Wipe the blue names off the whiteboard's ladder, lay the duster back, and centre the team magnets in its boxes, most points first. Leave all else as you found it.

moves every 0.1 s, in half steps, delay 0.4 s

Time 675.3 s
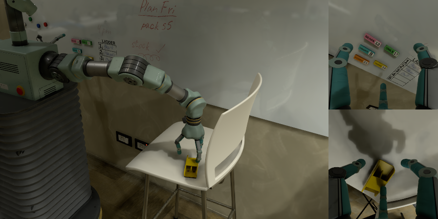C527 R529692531501600500598499482090t500447647i546526647m454526646e471594518 L332634752558500582536410475142t500582647i571459647m429459647e237606682

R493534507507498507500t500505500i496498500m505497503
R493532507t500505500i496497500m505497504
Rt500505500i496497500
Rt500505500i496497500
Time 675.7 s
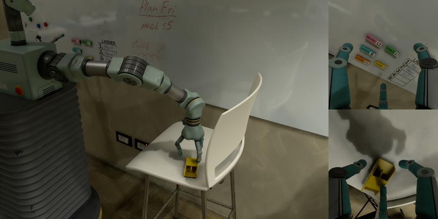C527 R529693530503600497598496482083t500450647i541524647m457525643e472595518 L330635752558500582536410475142t500582647i571459647m429459647e237606682

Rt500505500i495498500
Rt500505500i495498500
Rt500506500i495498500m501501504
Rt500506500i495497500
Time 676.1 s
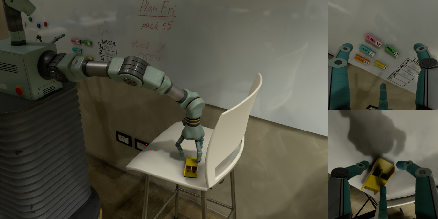C527 R529693530503600495598496482074t500456647i537521647m458523643e472596519 L331635752558500582536410475142t500582647i571459647m429459647e237606682

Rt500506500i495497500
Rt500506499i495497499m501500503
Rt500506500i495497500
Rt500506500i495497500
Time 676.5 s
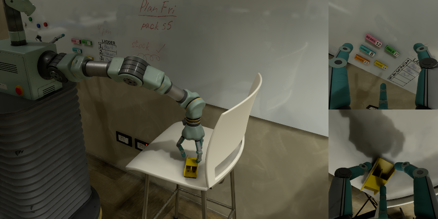C527 R529693530503600495598496482066t500462647i532519647m458523643e472596519 L331635752558500582536410475142t500582647i571459647m429459647e237606682

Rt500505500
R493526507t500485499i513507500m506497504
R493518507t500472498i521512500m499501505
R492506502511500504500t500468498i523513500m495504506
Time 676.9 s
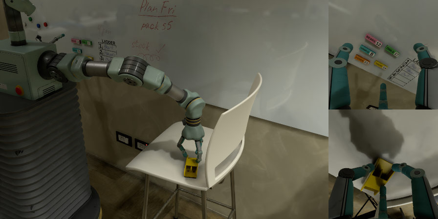C527 R529694530503600495598496482057t500469647i526515647m457524643e472596519 L331635752558500582536410475142t500582647i571459647m429459647e237606682

R490490492511500502500t500485499m493505505
R490480469509500496500t500498501m493506504
R490474447508502488500m491505502
R490470439505502485500
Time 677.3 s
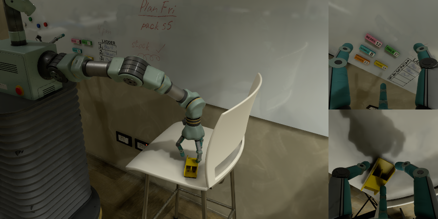C527 R529693530502600496598497482079t500451646i538522647m457524644e472596519 L331635752558500582536410475142t500582647i571459647m429459647e237606682

R488472449503502485500t500501500m500499498
R489480467502500489500m502498498
hold
hold
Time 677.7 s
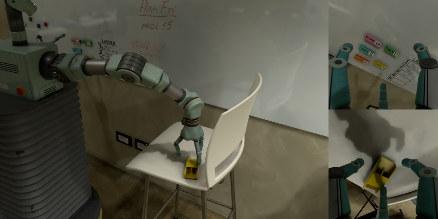C527 R528691525506600499598494482098t500443647i548528647m450530649e469591516 L332634752558500582536410475142t500582647i571459647m429459647e236606682

R500496498
hold
hold
hold
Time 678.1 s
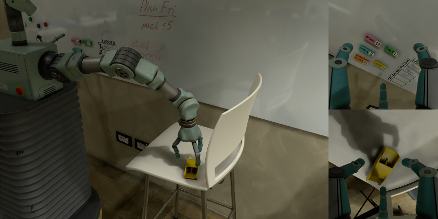C527 R527688520512599500598488481096t500444647i548528647m451528647e466585512 L331634752558500582536410475142t500582647i571459647m429459647e236606682

hold
R504502491499500504500
R511508484500500510500
R518520478499500516500
R518530478500500518500
R513538483501500514500
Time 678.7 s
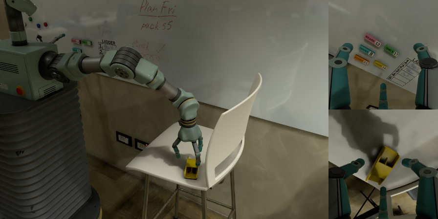C527 R527688520512599500598488482096t500444647i548528647m451528647e465585512 L331634752558500582536410475142t500582647i571459647m429459647e237606682

R506540491500500508500t500503500i497498500m503498500
R501532496t500504500i496498500m504498500
R498522498
R498510498t500502500i496498500m504498500
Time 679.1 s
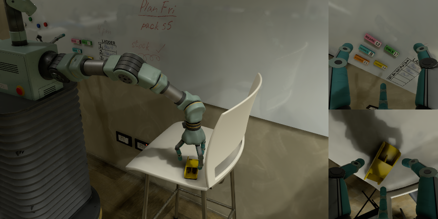C527 R530691517504600500598496481096t500444647i548528647m451528647e469592514 L331634752558500582536410475142t500582647i571459647m429459647e237606682

Rt500503500i496498500m504498500
Rt500504500i496498500m504498500
Rt500505500i496497500m504498500
Rt500505500i496497500m504497500
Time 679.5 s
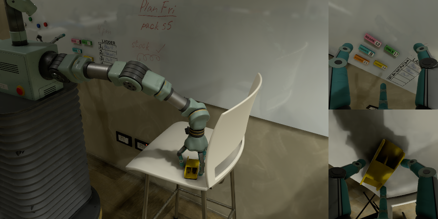C527 R530697516500600500598500481089t500447647i545526647m454526647e471599517 L332634752558500582536410475142t500582647i571459647m429459647e236606682

Rt500505500i496497500m504497500
Rt500505500i496498500m504497500
Rt500505500i495497500m505497500
Rt500499500i499500500
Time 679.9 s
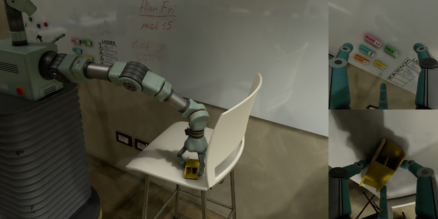C527 R530698516500600500598500481081t500451647i541524647m458524647e472600517 L331634752558500582536410475142t500582647i571459647m429459647e236606682

Rt500499500m505497500
Rt500508499i492495498m508495498
Rt500523495i475485492m522487492
Rt500534489i463478482m534479483
Rt500536486i466477481m533476481
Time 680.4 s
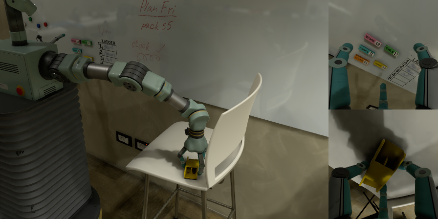C527 R530698516500600500598500481071t500455647i537522647m464521647e472600517 L332634752558500582536410475142t500582647i571459647m429459647e236606682

R498488500t500539485i472476482m529477482
R498474500i484477488m517477487
R498450502i492476492m510476491
R495424507i497475493m504476493
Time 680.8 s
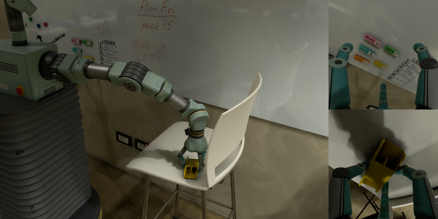C527 R530698516500600500598500481049t500457647i518519643m481519643e472600517 L332634752558500582536410475142t500582647i571459647m429459647e237606682

R494418530503498495500m503475494
R487428566504494491500i498474493m502474493
R482450605506492487500i499473493
R480468634507490482500i500473494m501473493
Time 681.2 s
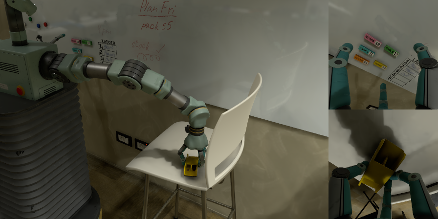C527 R530693516500600500598500481040t500457647i507519639m492518639e471598516 L332634752558500582536410475142t500582647i571459647m429459647e237606682

R477482651508488480500i501472493m500473493
R474488658510488480500t500540484i501472493m499473493
R470490659512486477500i502472493m498473493
R468490659512486477500i503472494m497473494e513498522
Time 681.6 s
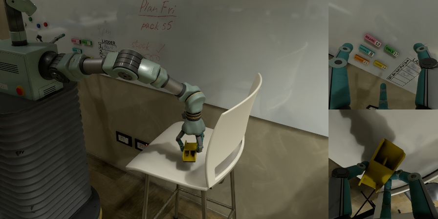C527 R529682528506600502599495484040t500456647i508518640m492518640e467587514 L331634752558500582536410475142t500582647i571459647m429459647e236606682

R464492658511486475500i504472494m496473494
R464494658511486475500i505472494m495472494
R462496656513484473500
R460498657513484473500
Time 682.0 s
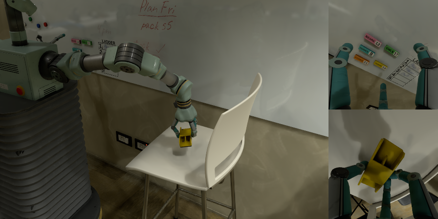C527 R525681555518598507598483491039t500455647i509517640m491517640e468582517 L332634752558500582536410475142t500582647i571459647m429459647e237606682

R455500656513484471500
R451500654513484471500
R446498651514484469500i506472495m494472495
R442498648514482469500
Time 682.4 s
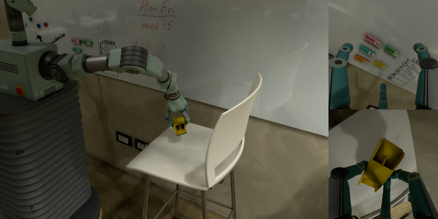C527 R520680582531594516595469499039t500454647i509516640m491516640e471585521 L331634752558500582536410475142t500582647i571459647m429459647e236606682

R437498645514482469500e512672573
R435498643514482469500e504666591
R428496643514482469500
R420496640514482469500
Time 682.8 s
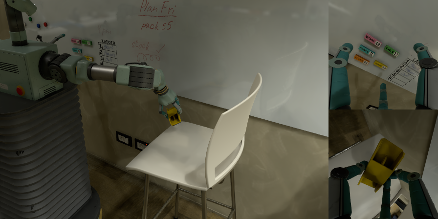C527 R512681609544586525588453505039t500455647i509516641m491516641e477604526 L331634752558500582536410475142t500582647i571459647m429459647e236606682

R411496636514482469500
R405496629514482467500
R398494622514480467500
R392492613514480467500e447592612
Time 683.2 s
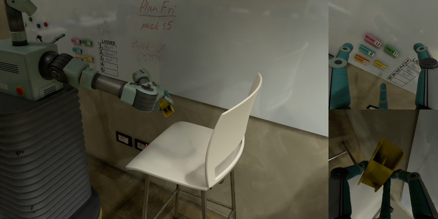C527 R501681634555575537578438510039t500455647i509516641m491516641e478632540 L331635752558500582536410475142t500582647i571459647m429459647e236606682

R387488608514480467500e442578609
R381488601514482469500e437568606
R375486598514482469500e431560605
R370486597514482469500e429552604
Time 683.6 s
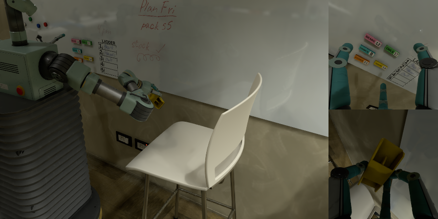C527 R486680656563560549563424512039t500454647i509516641m491516641e472653560 L331634752558500582536410475142t500582647i571459647m429459647e236606682

R368482597512480469500e427540606
R368482597512482469500e427530606
R370482597513482471500e427518604
R374482596511484473500e426508602
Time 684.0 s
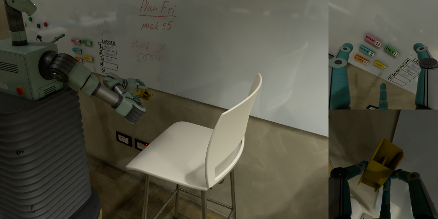C527 R466678675567544560547412512039t500454647i509516641m491516641e462666578 L331634752558500582536410475142t500582647i571459647m429459647e236606682

R378480594511484475500t500542483i507472495m494472495e426500600
R378480594509484476500e424492599
R376480594510484478500e419484598
R376478596510486478500e415476596
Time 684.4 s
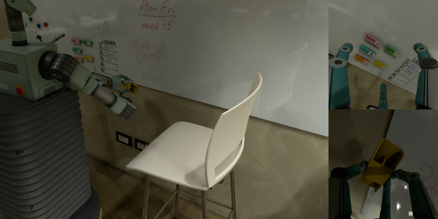C527 R444675692567527569529405509039t500454647i509516641m491516641e449672596 L331635752558500582536410475142t500582647i571459647m429459647e236606682

R381478597510486478500e413468595
R389480597510486478500e412462591
R411484597507488482500e422456581
R445488590506492489500e438452567
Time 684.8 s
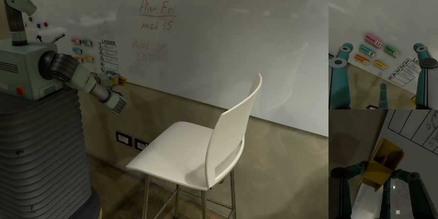C527 R423671709564513576514401506039t500455647i509516641m491516641e436672613 L331635752558500582536410475142t500582647i571459647m429459647e236606682

R482494585503494493500
R510498582
R524502571
R523500557
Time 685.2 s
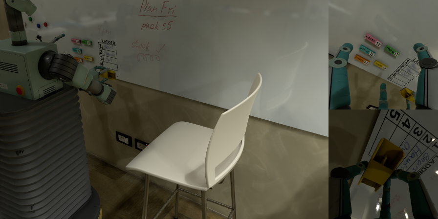C527 R405668726559502581502400501039t500454647i509516641m491516641e422666628 L331635752558500582536410475142t500582647i571459647m429459647e236606682

R517500533
R509498516
hold
hold
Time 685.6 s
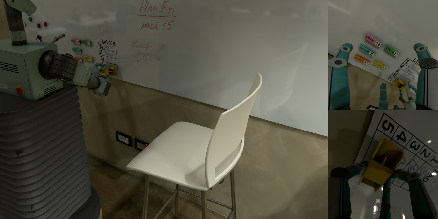C527 R405669740558500582499400500039t500454647i509516641m491516641e415659636 L331635752558500582536410475142t500582647i571459647m429459647e236606682

hold
hold
hold
R501496496
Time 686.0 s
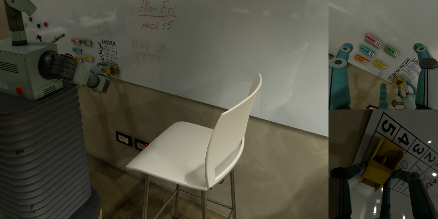C527 R407669744558500582500400500039t500454647i509516641m491516641e413656639 L331635752558500582536410475142t500582647i571459647m429459647e236606682

R503496493
hold
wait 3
R502494502
R505490507
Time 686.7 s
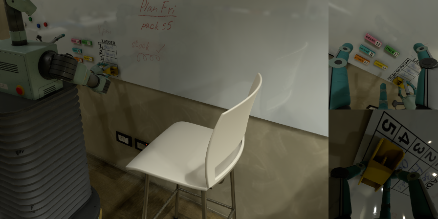C527 R407669743558500582500400500039t500454647i509516641m491516641e414656638 L331635752558500582536410475142t500582647i571459647m429459647e236606682

R511486512
R511482516
R513462516
R513424514
R512390508
R513372504t500543486i486483487m514483487
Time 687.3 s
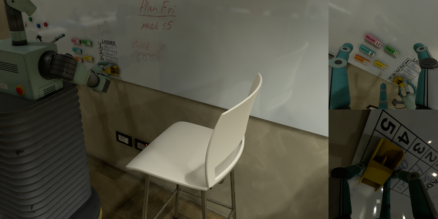C527 R408668745558500582500400500039t500454646i509516641m491516641e413655639 L331635752558500582536410475142t500582647i571459647m429459647e236606682

R513366504
R513366504
R511376504
R506394509i489481488m511481488
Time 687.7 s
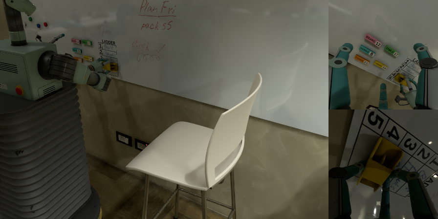C527 R407660746557502582501400502038t500452646i509514641m491514641e415652640 L331634752558500582536410475142t500582647i571459647m429459647e236606682

R504440509
R502498510
R506556509
R506596509i490479489m511479489
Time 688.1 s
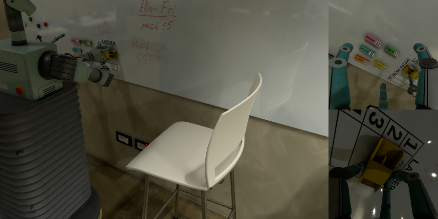C527 R407639746557502582501400502038t500454646i507516640m493516640e418646643 L331634752558500582536410475142t500582647i571459647m429459647e237606682

R510618508
R511626506
R513624502
R513622495
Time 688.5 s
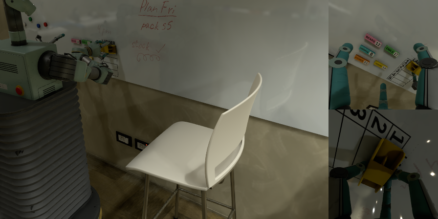C527 R406635746557501582500400501039t500455646i507518639m493518640e416645644 L331634752558500582536410475142t500582647i571459647m429459647e237606682

R506604478
R494578450
R481552424
R469536406
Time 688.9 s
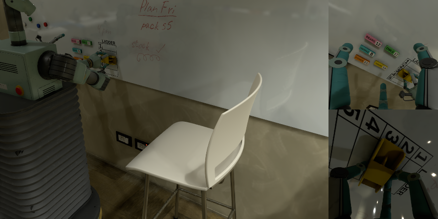C527 R406654747557501582500400501039t500456646i507518639m493518640e412653641 L331634752558500582536410475142t500582647i571459647m429459647e237606682

R475526413i490477488m510477488
R481520434
R492512461
hold
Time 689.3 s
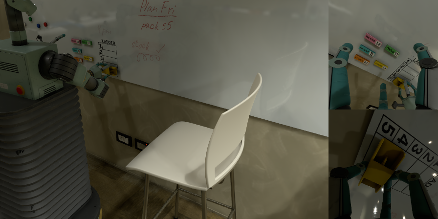C527 R405670741557501582500400501039t500455646i507518640m493518640e411662635 L332635752558501582536410475142t500582647i571459647m429459647e237606682

hold
hold
hold
R515496485501502504500t500540486i491477489m509477489 Lt500492500i493504500m507504500
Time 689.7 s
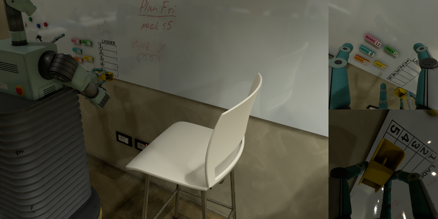C527 R401674729557500582500400500039t500455646i507517639m493517640e413671627 L331634752558500582536410475142t500582647i571459647m429459647e236606682

R536496466498504509500 Lt500488500i489506500m511506500
R570498439494508513500e557520456 Lt500489500i490506500m510506500
R595498416493510518500e575526436 Lt500491500i491505500m509505500
R615498400492514522500e586526422 Lt500494500i490506500m510506500
R622498394493514524500e583526412 Lt500495500i490506500m510506500
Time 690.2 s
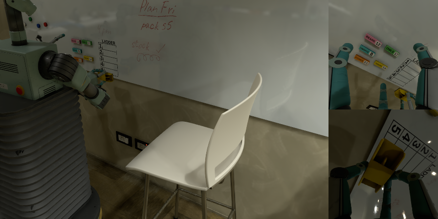C527 R401675728558500582500400500039t500455646i507517639m493517640e413672626 L331635752558500582536410475142t500580647i569460647m431460647e236606682

R622496394491514524500e578520411 Lt500495500i491505500m509505500
R622498396491514524500e572514410 Lt500493500i490506500m510506500
R621498399491516524500e568508411 Lt500492500i490506500m510506500
R623502398491516524500e564502412 Lt500492500i490506500m510506500
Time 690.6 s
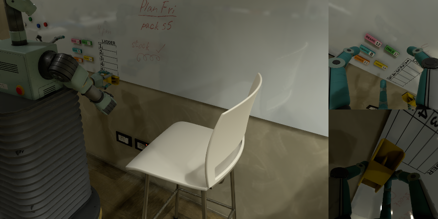C527 R415675716561509578510401504039t500455646i507517639m493517640e424676616 L331635752558500582536410475115t500566647i556467647m444467647e236606682

R627504399489518527500i492476490m508476490e564496412 Lt500492500i490506500m510506500
R631506399487518529500e564488410 Lt500492500i490506500m510506500
R633506398488520531500e562480412 Lt500491500i490506500m510506500
R631508399488520533500e563474414 Lt500489500i495503500m505503500
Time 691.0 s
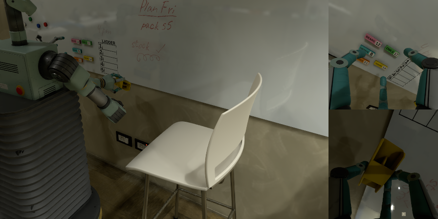C527 R436676698565523572525403508039t500455646i507517639m493517640e438679600 L331634752558500582536410475092t500559647i544474647m456474647e236606682

R627508399488520533500e561466417 Lt500488500i496502500m504502500
R623508398486520533500e559460417 Lt500488500
R618506395486520533500e559452415 Lt500493498i488507496m512507496
R611506390486520533500e556444411 Lt500497500i499501500m501501500
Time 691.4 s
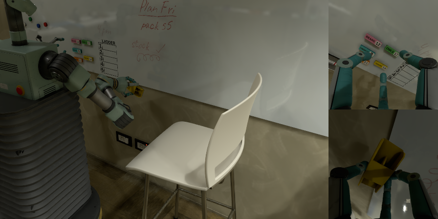C527 R458677681567539564541410511039t500455646i507517640m493517640e449677584 L331634752558500582536410475067t500549647i533481647m467481647e236606682

R605504381486520533500e557436405 Lt500498500
R599502374486520533500e553424398
R590500366486518533500
R583498361486518531500i493476490m507476490 Li501499500m499499500
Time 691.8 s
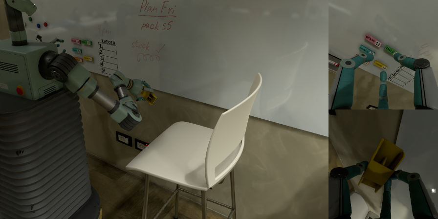C527 R479680664564556552560421512039t500455646i507517640m493517640e459671569 L331634752558500582536410475050t500535647i528484646m472484646e236606682

R576496357486518531500
R569496356486518531500
R560494362487518529500e515384399
R552494371489516527500e494430418
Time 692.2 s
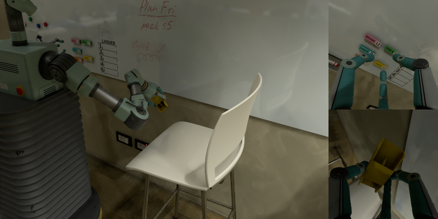C527 R496681643557572541575435510039t500455646i507517640m493517640e468659551 L331634752558500582536410475049t500533647i528484647m472484647e236606682

R548494372489516527500e476478429
R548496362489516527500e465508438
R548496350487518527500t500541485i494476491m506476491e462516442
R544496342487518527500
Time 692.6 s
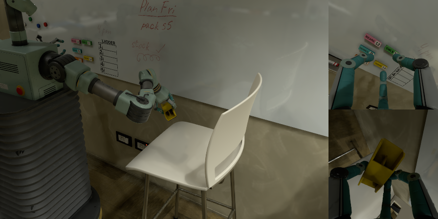C527 R508682618546584529586450506039t500455646i507517640m493517640e473638531 L331634752558500582536410475050t500533647i529483647m471483647e236606682

R542498341487516527500
R538502340487516527500
R536506340489516525500
R533508338489516525500
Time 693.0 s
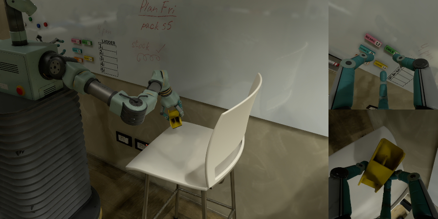C527 R516682595534592520594465500039t500455646i507517640m493517640e468637519 L331634752558500582536410475050t500533647i529483647m471483647e236606682

R529512339488514523500
R527514338488512523500
R524518344490512520500e496496493
R522522353490512520500e502496502
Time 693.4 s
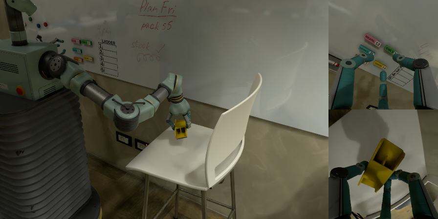C527 R522682568521597512598480493039t500455646i507517640m492517640e462638512 L331634752558500582536410475050t500533647i529483647m471483647e236606682

R519534378491510516500
R512552414
R506560450495504505500i495475491m505476491
R502558477
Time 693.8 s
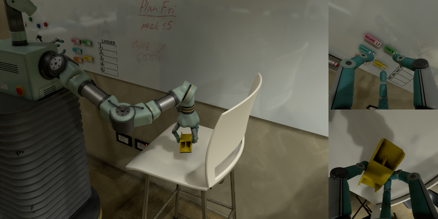C527 R527685541508600505599493487039t500455646i507517640m492517640e460637508 L331634752558500582536410475050t500533647i529483647m471483647e237606682

R498544492
R498528498
R498514500t500522495i494491496m503487496
Rt500500501i499500500m501500500
